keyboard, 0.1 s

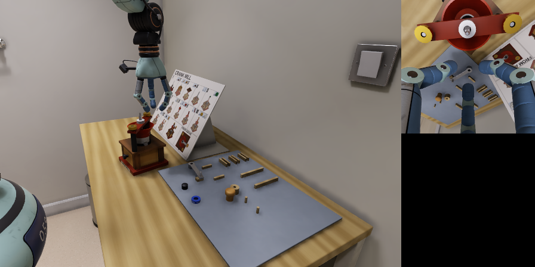R -142 215 731, 4 100 -1, 69 -2 72, 33, tips 0 -25 147, 21 12 147, -21 12 147. Base. Camera 428, 1 39 92, 100 -3 0

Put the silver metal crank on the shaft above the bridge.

> d5 f4 s1 q4
